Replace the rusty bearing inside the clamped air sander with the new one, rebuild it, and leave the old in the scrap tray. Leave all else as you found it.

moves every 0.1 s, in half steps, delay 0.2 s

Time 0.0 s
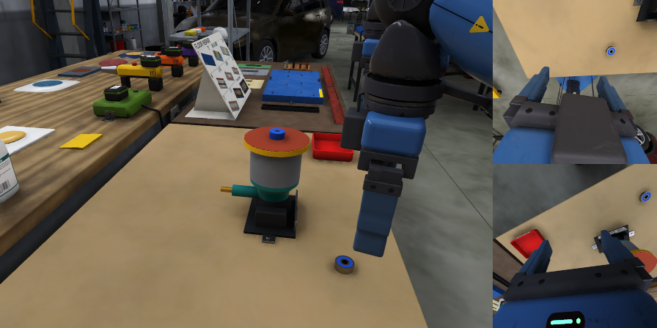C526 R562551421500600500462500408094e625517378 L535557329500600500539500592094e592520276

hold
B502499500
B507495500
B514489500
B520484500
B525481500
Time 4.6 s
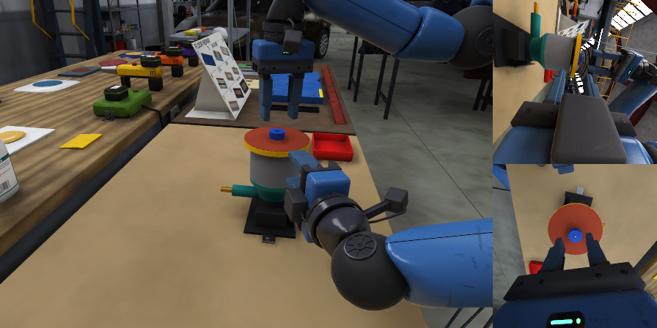C526 R514550399500600500403500477041e591514397 L520562374481500598500400500036e597522293

hold
hold
hold
L500500500
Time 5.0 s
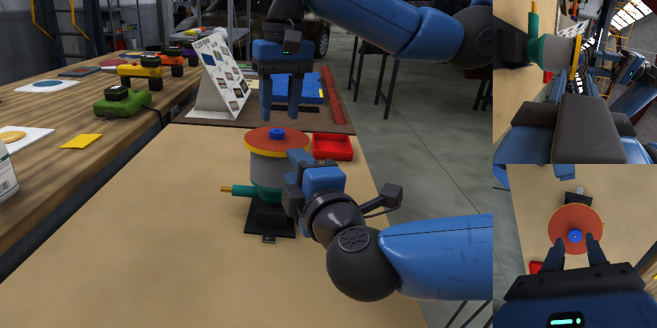C526 R515550399500600500403500477041e591514397 L519561375481500598500400500033e595522293

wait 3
R502512501 L498500512
R500524503 L497500521
R500532503 L495500527
R499532502 L494500529
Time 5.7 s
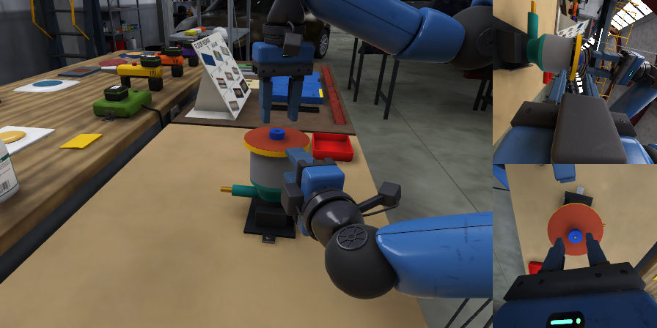C526 R515552400500600500403500477041e591514397 L519562377481500598500400500033e595522293

R499526502 L494500529
R500518500 L495500527
R500508500 L495500525
R503502500502500501460 L497500519
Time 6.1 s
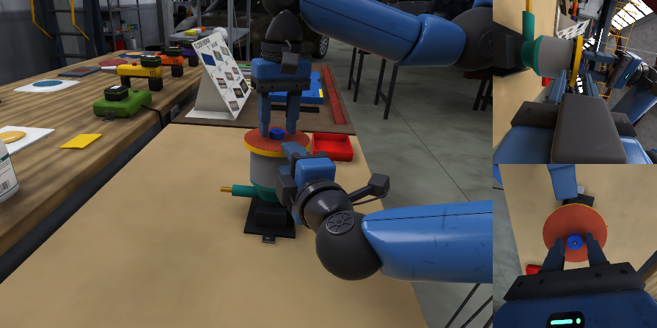C526 R514559400500600500403500477041e592515397 L518562384481500598500400500033e591523294

R503500500502500501460 L499500510
R500502500500500500460 L499498502500498500466
L500498500
L500500503
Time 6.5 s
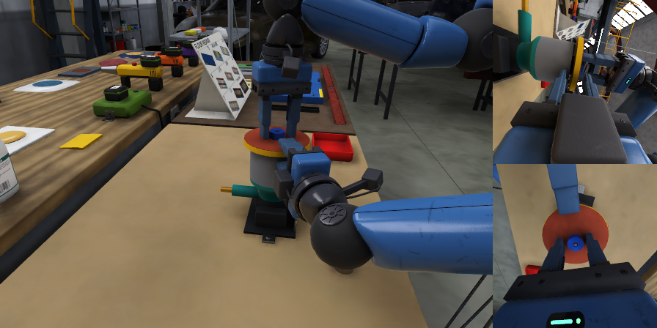C526 R515559400500600500403500477041e593515397 L517562387481500598500400500033e589523295

R500498500500500500470
hold
hold
hold
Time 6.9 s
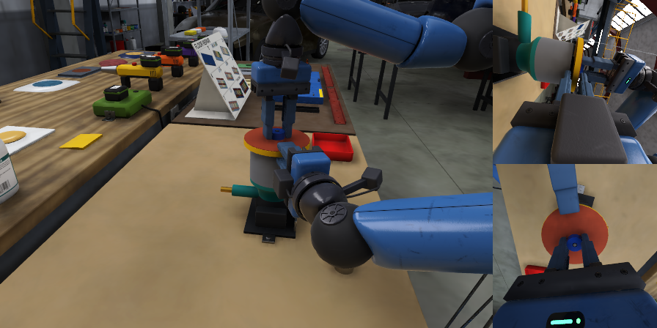C526 R514560400500600500403500477027e593515397 L517562387481500598500400500011e589523295

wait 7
R502498501500484500500
R502498501500462500500
R502498501500434500500
R503496500500410500500
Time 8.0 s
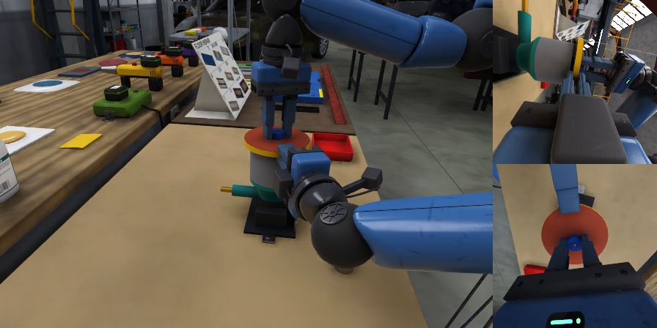C526 R514560400500600500404500472027e593515397 L517562387481500598500400500010e589523295

R503496500500400500500
R503496500500398500500
R503496500500400500500
R502498501500400500500
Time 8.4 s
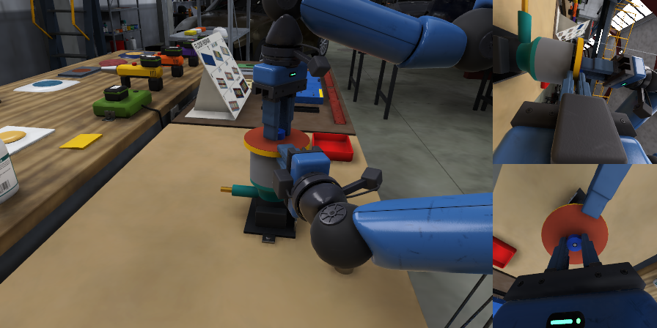C526 R514560400500600500438500422027e593515397 L517562387481500598500400500010e589523295

R502498501500400500500
R502496501500400500500
R502496501500398500500
R502496501500398500500
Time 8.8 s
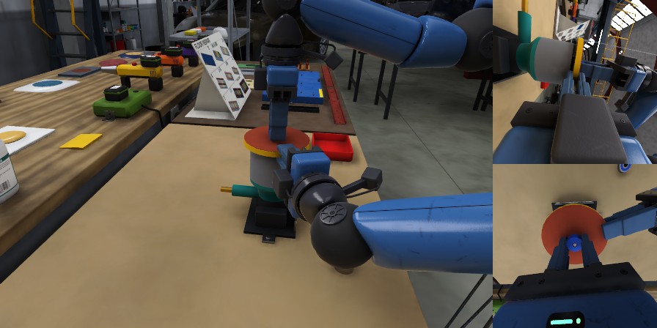C526 R514560400500600500510500400027e593515397 L517562387480500598500400500010e589523295

R502496501500400500500
R502496501500400500500
R502496501500400500500
R502496501500400500500
